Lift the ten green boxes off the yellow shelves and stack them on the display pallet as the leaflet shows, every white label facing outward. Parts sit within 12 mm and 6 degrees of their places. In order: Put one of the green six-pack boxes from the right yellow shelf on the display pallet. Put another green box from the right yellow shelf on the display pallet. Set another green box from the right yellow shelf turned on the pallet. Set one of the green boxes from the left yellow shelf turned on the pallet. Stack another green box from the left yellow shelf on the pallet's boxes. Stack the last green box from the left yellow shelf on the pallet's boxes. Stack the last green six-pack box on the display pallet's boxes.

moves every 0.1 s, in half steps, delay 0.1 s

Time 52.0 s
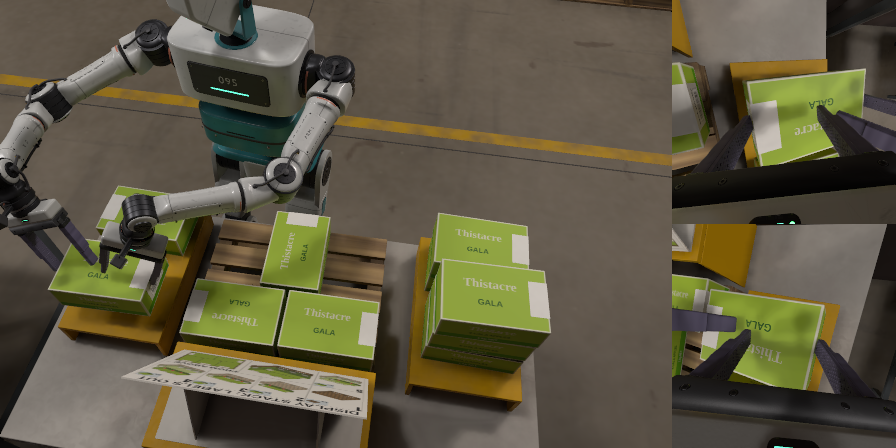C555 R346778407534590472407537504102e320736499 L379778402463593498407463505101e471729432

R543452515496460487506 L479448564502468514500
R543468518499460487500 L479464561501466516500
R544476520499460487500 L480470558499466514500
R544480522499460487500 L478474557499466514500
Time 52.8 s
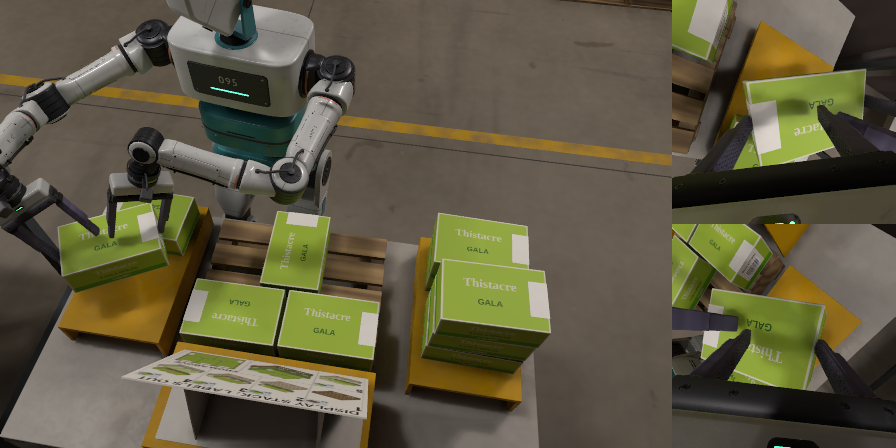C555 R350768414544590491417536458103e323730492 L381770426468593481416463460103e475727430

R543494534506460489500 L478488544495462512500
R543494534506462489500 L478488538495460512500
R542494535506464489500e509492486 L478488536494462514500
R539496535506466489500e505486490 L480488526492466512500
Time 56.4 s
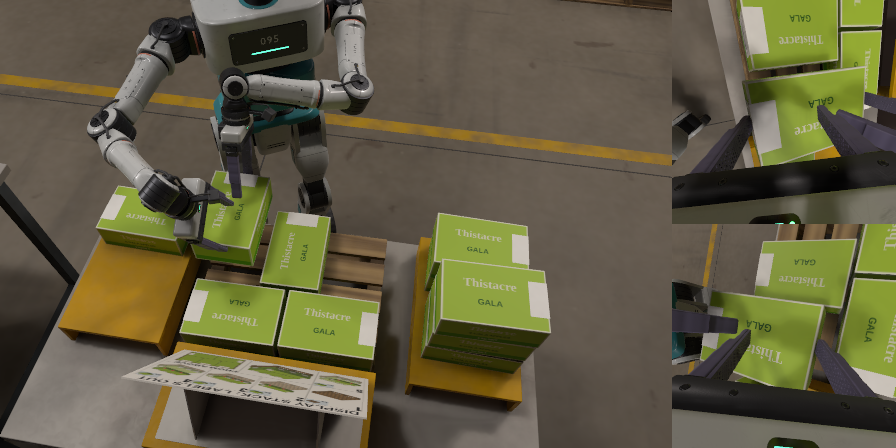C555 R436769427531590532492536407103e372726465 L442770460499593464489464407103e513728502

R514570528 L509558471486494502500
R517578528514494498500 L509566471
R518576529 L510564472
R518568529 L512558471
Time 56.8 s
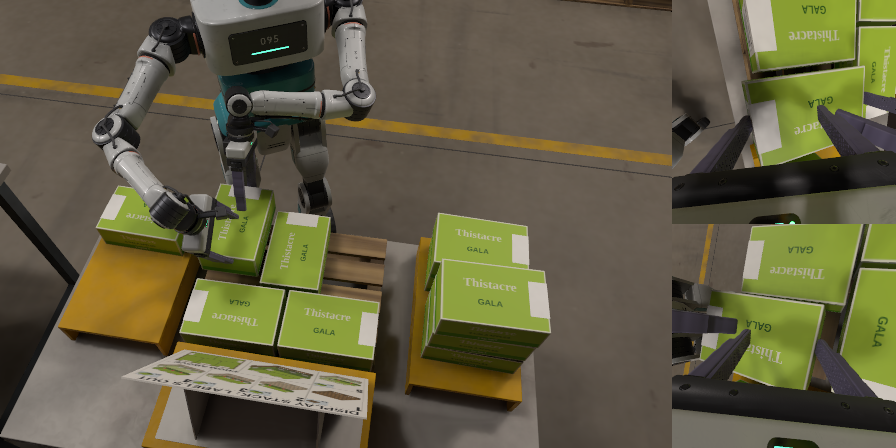C555 R437784427530590533493536407103e372732466 L443785460499593463489464407103e515735503

R515552529 L510544469
R511538528 L507528472
R506522519510498499500 L505512482489496502500
R504512510507500499500 L503504492493498501500
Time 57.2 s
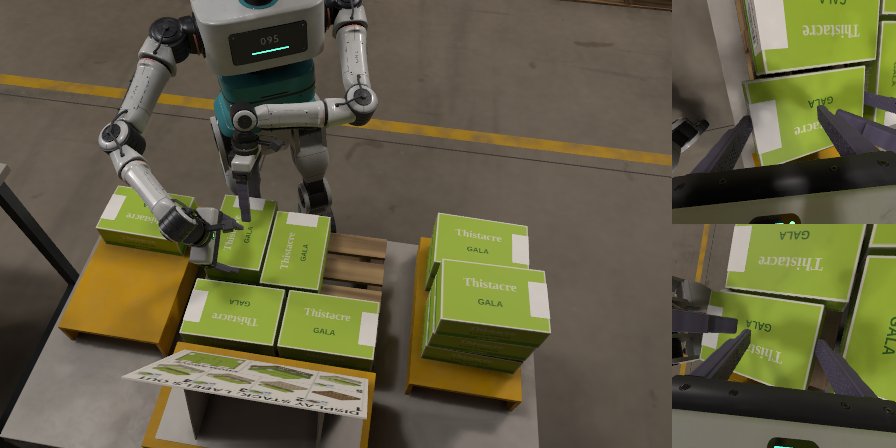C555 R438794427530590533493536407102e374736466 L444795460499593463490464407103e517741505

R503504500504500499500 L503500497497498500500
R500498494503500500500 L501500501
R499472493
R499442493 L500500497500500500500
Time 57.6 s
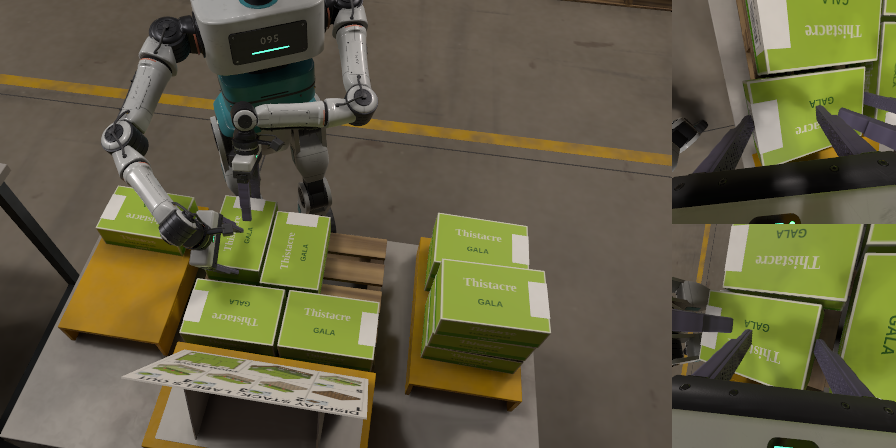C555 R438796426530589533493537407098e375737466 L444796461499593463490463408099e517742505

R498428491 L498500483
R498430486 L496500466
R498442480 L494500454
R497456481 L495500459
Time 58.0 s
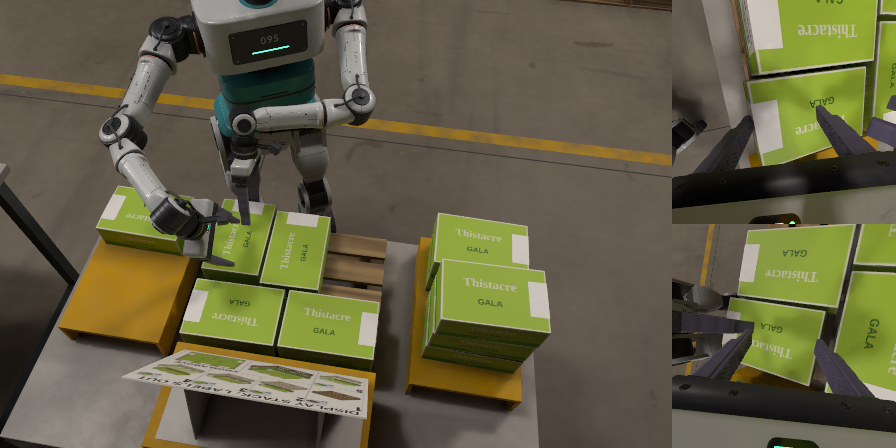C555 R438780424530589533492537407098e377730464 L444796456499593463490463407099e515741505

R499476490
R500490497 L500494497
R501490499 L501474504
R501482501 L502452506500502500500
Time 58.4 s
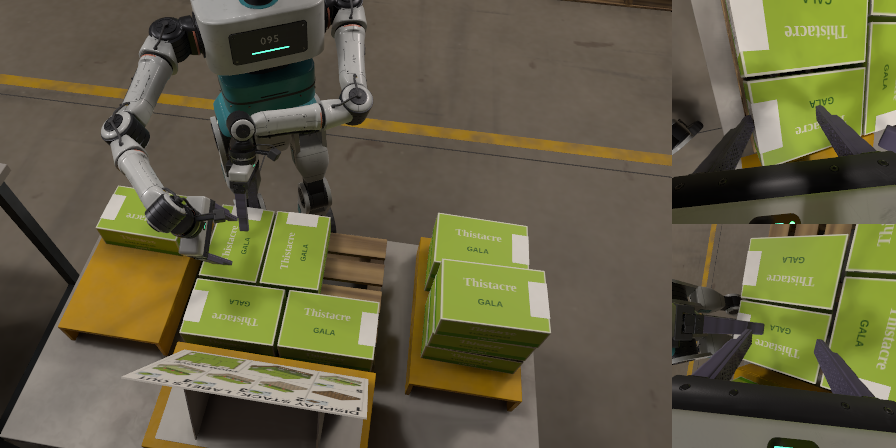C555 R438775422530589534493537408098e379727463 L443795453499593463490463408098e513740504

R505474506499504499500 L511428506500506500500
R512470511500510500497 L523412511500510500503
R522470518501516499500 L543412518501516499500
R532472527503522500500 L559424525501522499505
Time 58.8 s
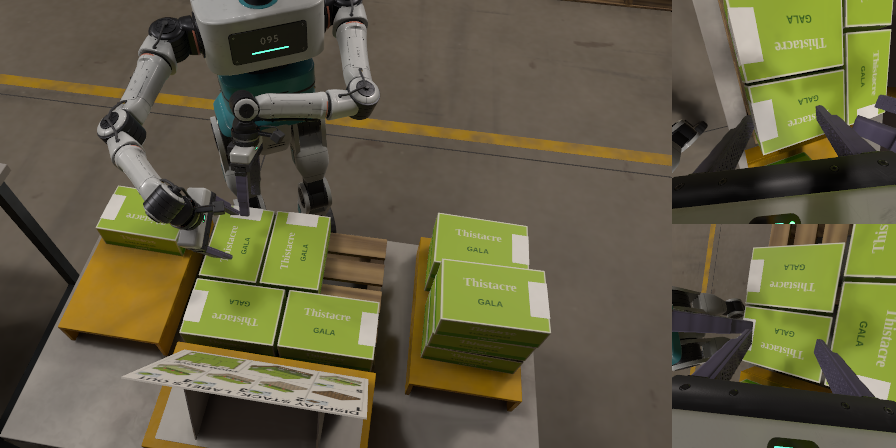C555 R440770423532589532488537408098e378725463 L447779455497593463485463409101e517734503

R540478536504528499500 L572442530503530500500
R544484544503532497500 L582458534504534499500
R544490546503536497500 L586474533503536497500
R544492546506534498497 L582486532503536497504
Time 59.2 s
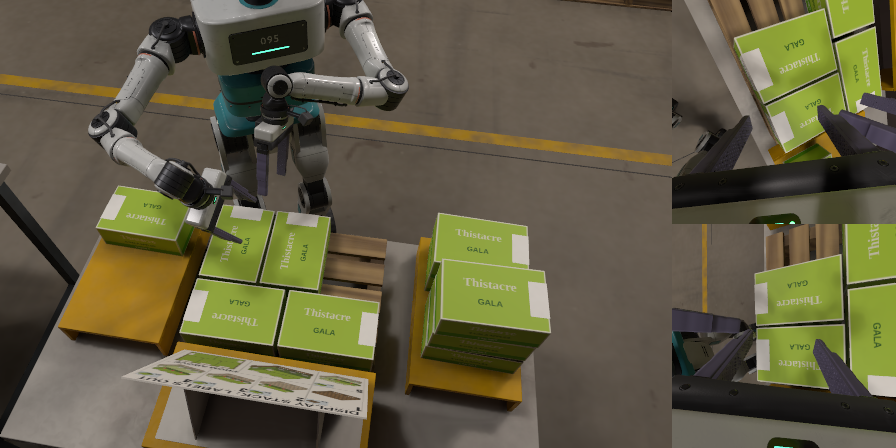C555 R448766432539589525468539413095e372727465 L463767461489593465464464414103e535729507

R539496543506530498500 L572496527504530499500
R531498534503524497500 L557500522504524499500
R517500519501514499500 L532500512503514497500
R505500506 L510500505
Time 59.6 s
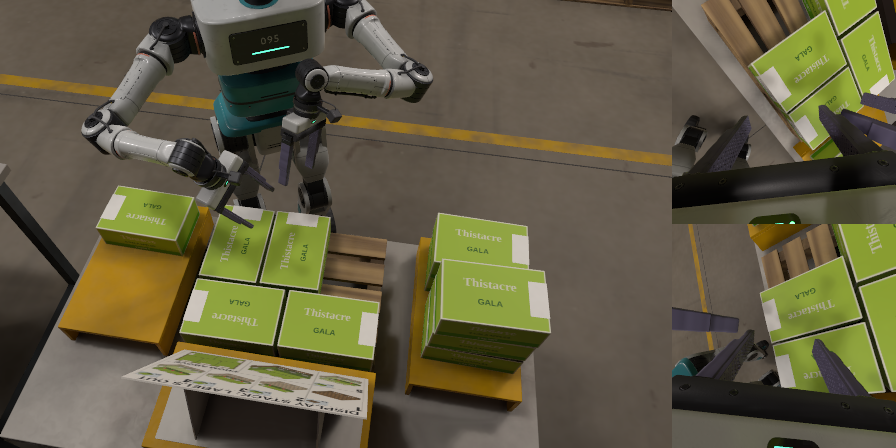C555 R456765440545588518452541423092e366729467 L477766467483594470447466423107e551730515

hold
hold
hold
B500500507
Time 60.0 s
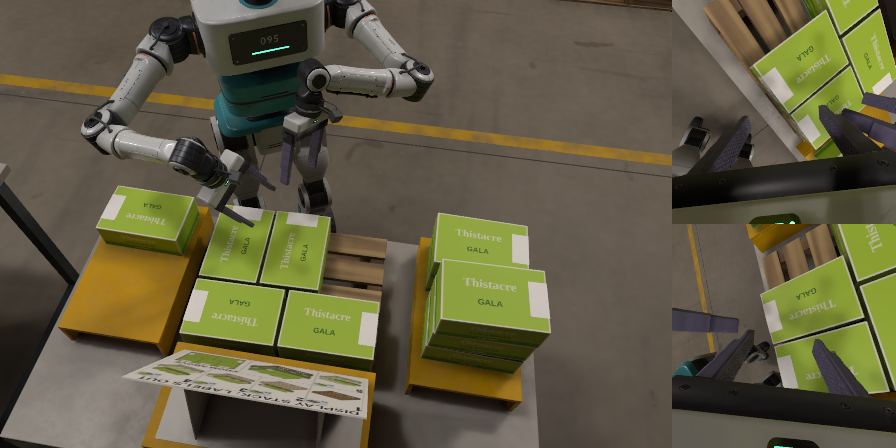C555 R456765440545587518451541423092e366729467 L477766467484594470446466423107e552730516

B499500519
L503500500 B498500533
R504500502 B497500546
L503500500 B496500556
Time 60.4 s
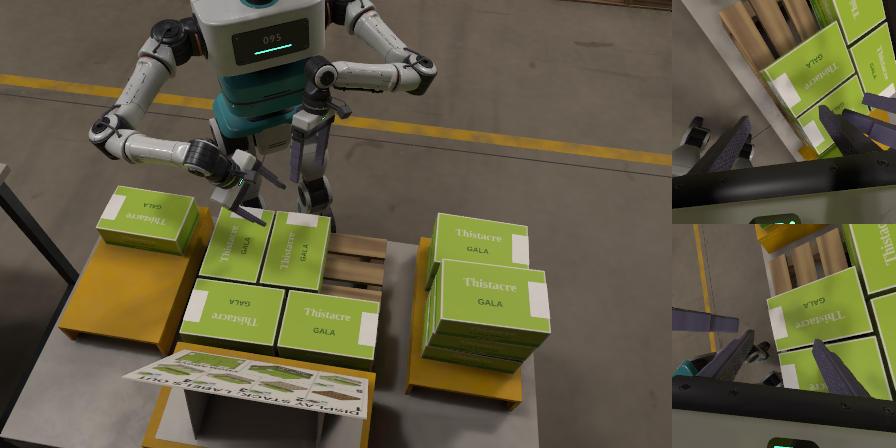C555 R465765442544587522457541420092e372729464 L485766470486594469451467419107e554730522

B495500565
L501500501 B495500571
B495499574
B495499574
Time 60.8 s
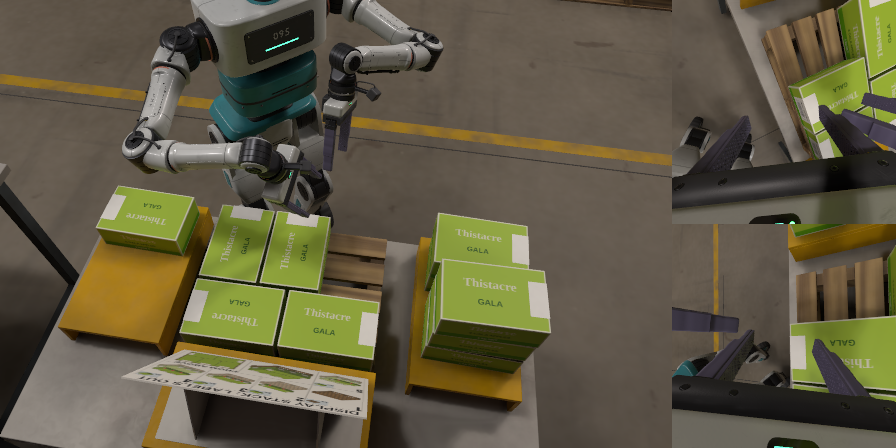C555 R490765450538587530474541413092e393729453 L504766481493594467469466411107e561730545

R500500500 B495500572
B496500567
B496500560
B497500551
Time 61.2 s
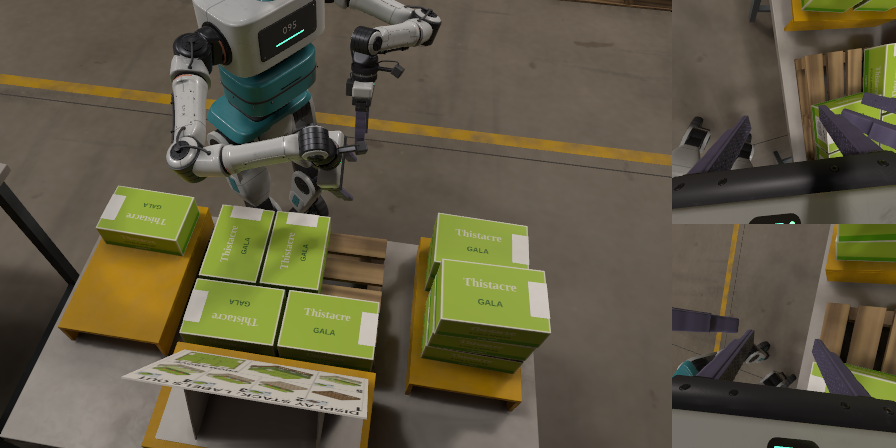C555 R514765464531587537493541409092e419729446 L520766497500594466488466407107e563730573

B497500540
R499500499 L499500499 B498500527
R497500497 B499500513
L497500497 B505500503
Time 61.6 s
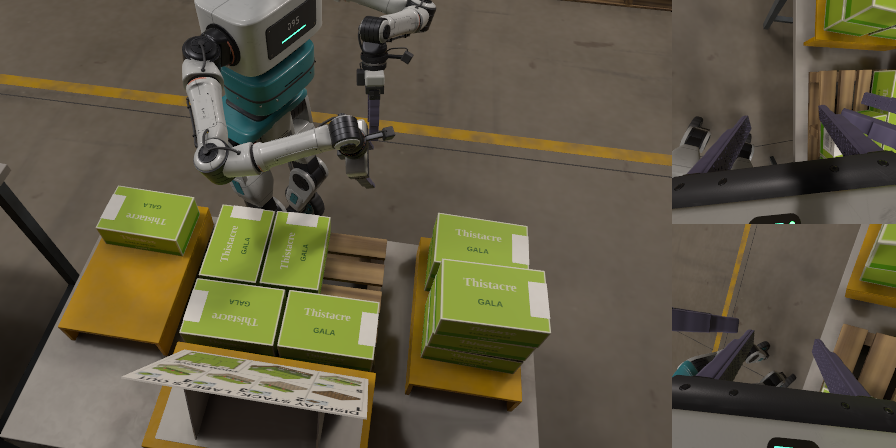C555 R525765473527588540503541409092e435729445 L527766507503594466498466406107e561730589

B517500502
B531500506
B544500509
B553500511
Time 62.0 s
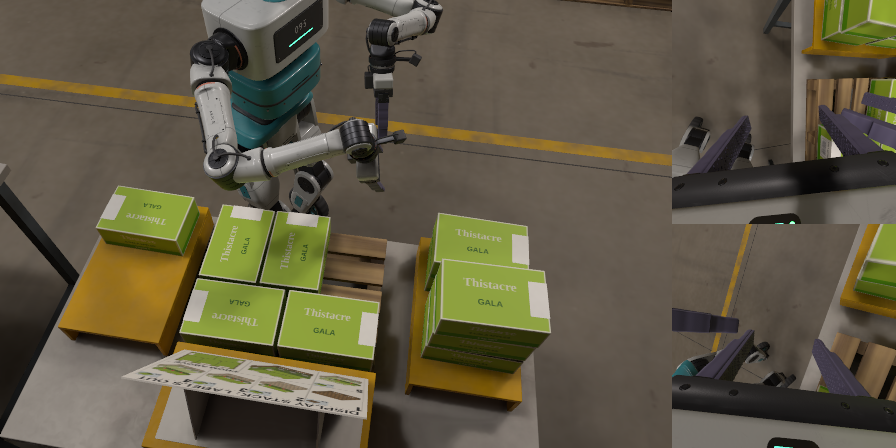C555 R530764470527587540503541409092e441729440 L533765503504594466499466406107e566730586

B558501512
B559501512
B555501511
B546500510
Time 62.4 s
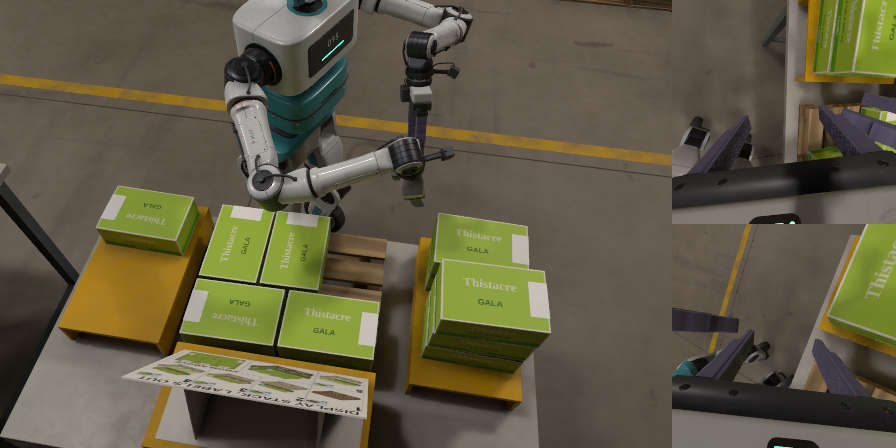C555 R557765457525587542507541409092e466729426 L558766491505594467503466406107e586730576

R497498500 B534500508
L497498503 B521500505
B508500500
B502500491
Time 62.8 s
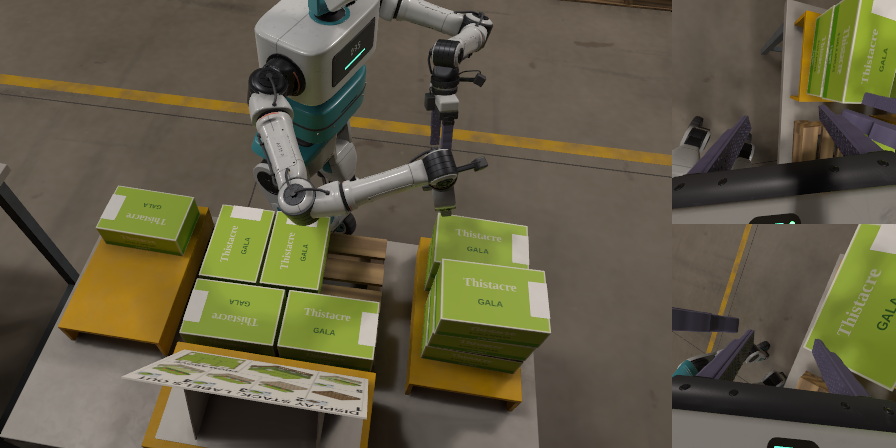C555 R570765451524587542509542409092e483729417 L571766485505594467505467406107e599730570

B504500478
R499500499 L499500499 B510500464
L502502496 B515499452
R500502497 B518499442
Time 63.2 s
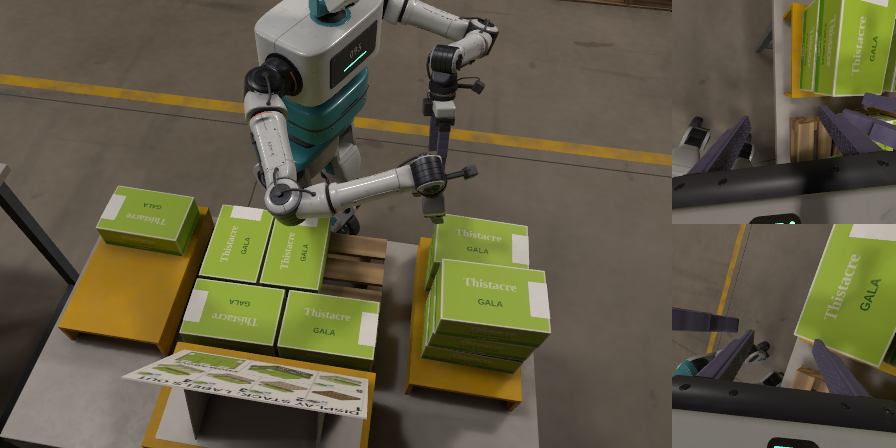C555 R564765443527587540501541409092e476729416 L568766477503594466497466406107e602730561

R496500498 B520499435
L499500499 B521499429
B522499426
B521498425
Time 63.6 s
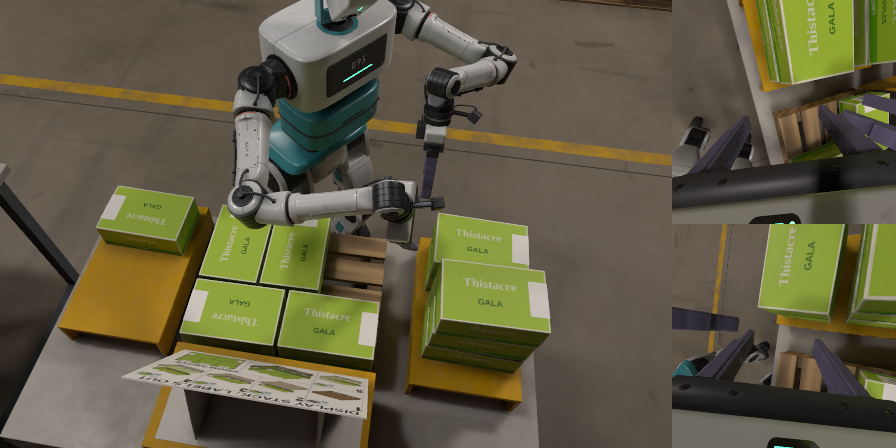C555 R548765423535587534483541411092e457729415 L558766455496594466478466408107e608730533

B521498428
B519499433
B517499441
B514499451
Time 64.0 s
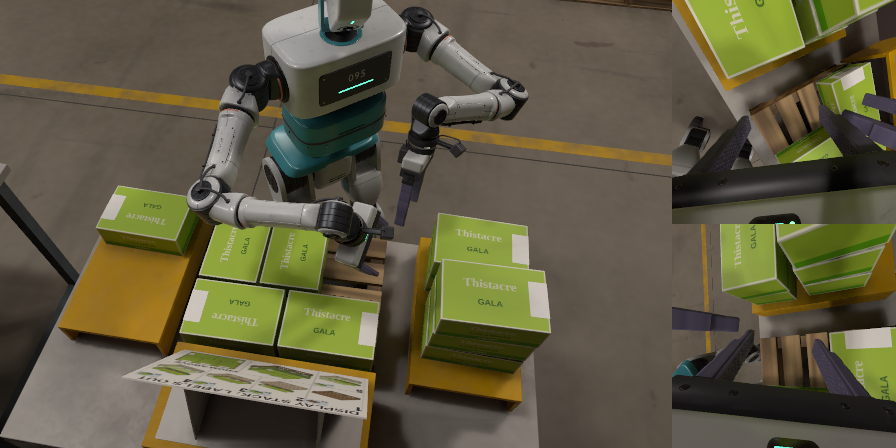C555 R526765406542587526464541416092e435729418 L543766435489594468459467415107e609730500

B511500462
R503500500 B507500475
L503500503 B503500489
hold
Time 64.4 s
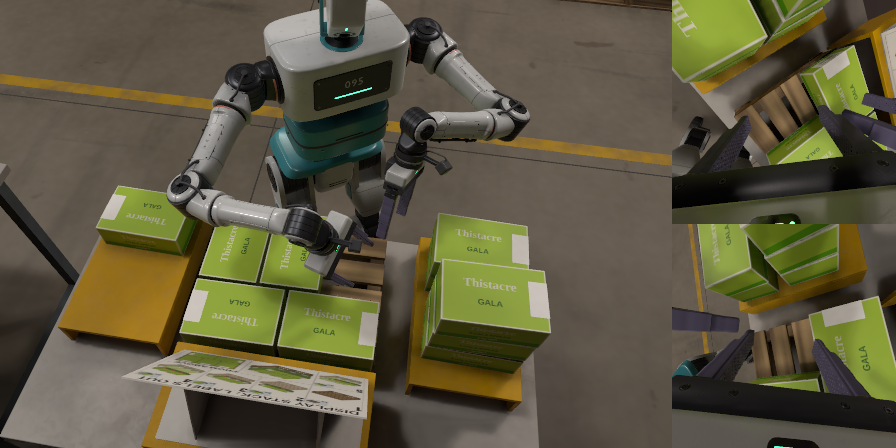C555 R515765400544587521456542420092e424729421 L535766427486594470451467420107e606730482

R501500501
hold
R500500500
hold
hold
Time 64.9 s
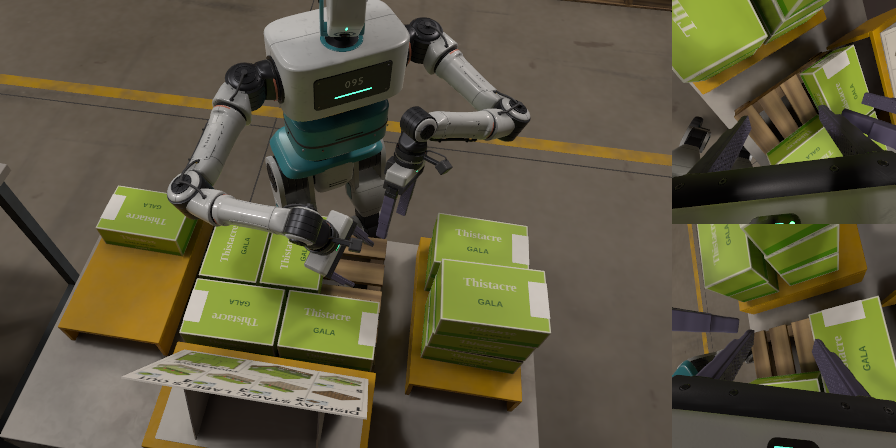C555 R516765400544587521456541420092e424729421 L535766428486594469451466420107e606730482

R513492502500508500500 L521492497500508500500
R527486506501518499497 L544486495501518499503
R539488511501524499500 L564486494501526499500
R545492514503528497500 L576492492501530499505
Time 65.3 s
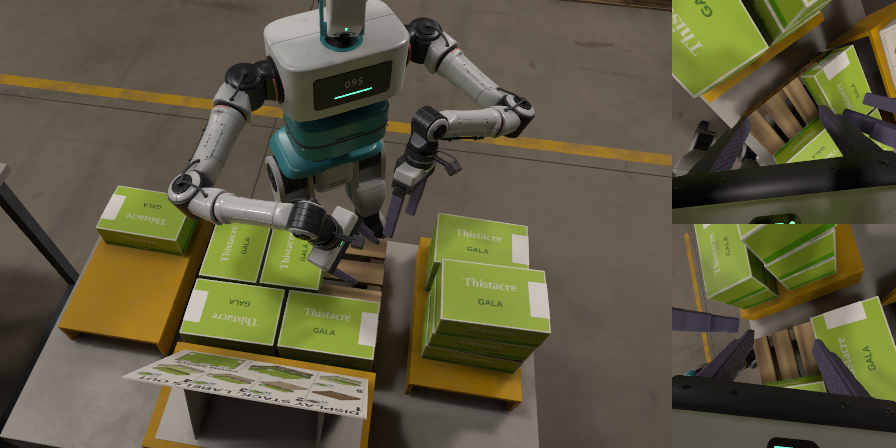C555 R519763401546587518449542425092e425729421 L541764427484594471444467424107e609730484

R547494514503532497500 L579496489501532499500
R550496517502534496497 L579498489503534497503
R550498520502532496500 L579498489503534497500
R550498520502532496500 L577498487501534499500
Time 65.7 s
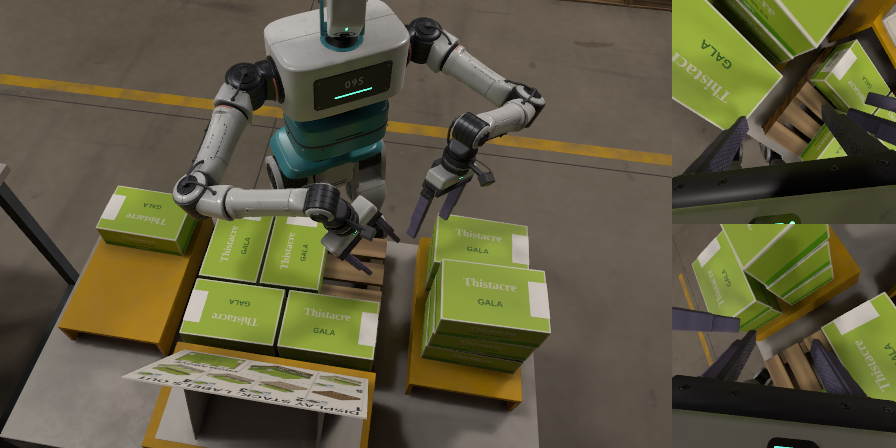C555 R530762404551586508434544439086e428729420 L559763425479595478426469440115e617729492

R551498521502532496500 L574500487500534497500
R551500524503532497496 L574500487500532497504
R552500526503534497500 L574500487500532497500
R552500526500534497500 L572500487500534497503
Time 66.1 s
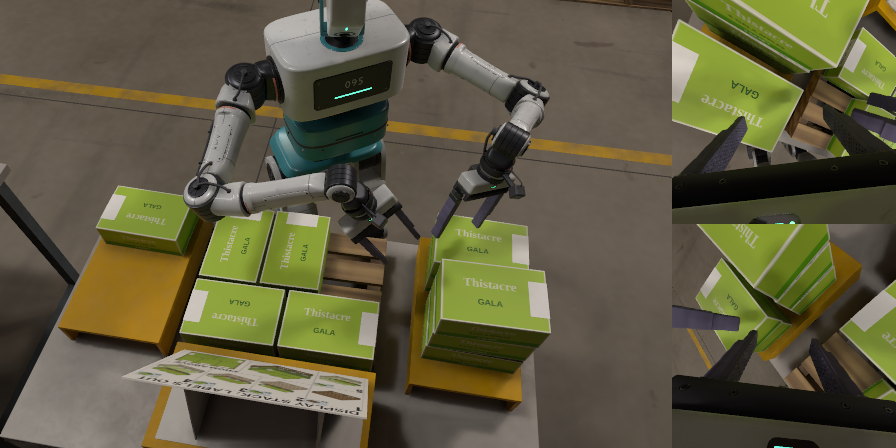C555 R541762409553585496422547458082e433728419 L575763422475595484413470460119e620728496

R554500527500532497500 L570502488502534496500
R555500529500532497497 L567502488500534494500
R556502530500534497500 L566502487499534496500
R559502533500534494500 L567502488500532497504
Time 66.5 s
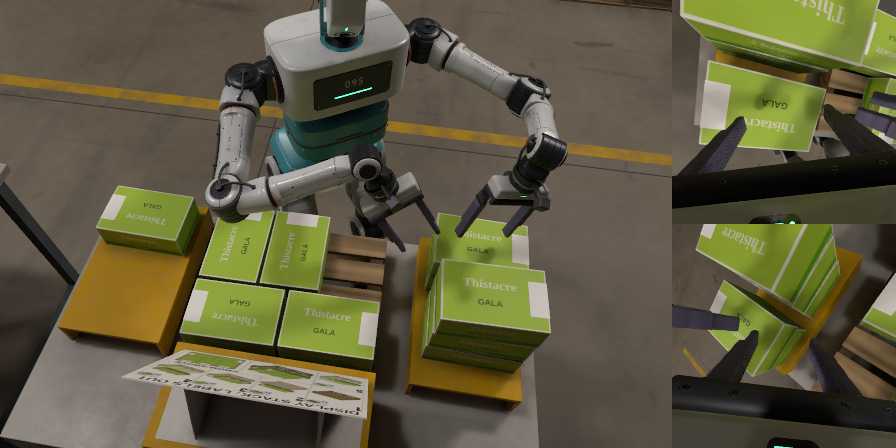C555 R553762415552584483415548479079e445727417 L590763419474596492405473484122e620725495

R559504533499532496500 L564504488499532496500
R558506532500530497500 L560508489499532496500
R551510530500528497500 L553512490499528496500
R540514524500522497497 L540514494500522497500
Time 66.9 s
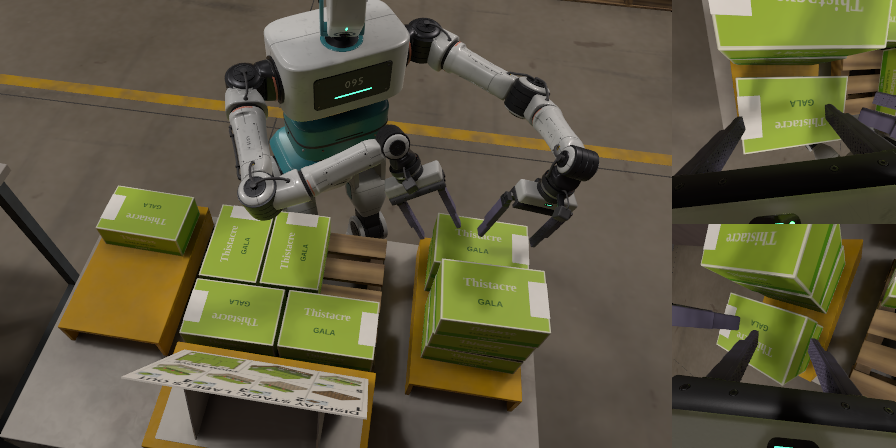C555 R566763422548583471414550499079e462727419 L604764417474596498404474507126e617721491

R522510513 L521510497
R507504502499502499500
R500500500 L500500500499500499500
R499500501500500500500 L500500500
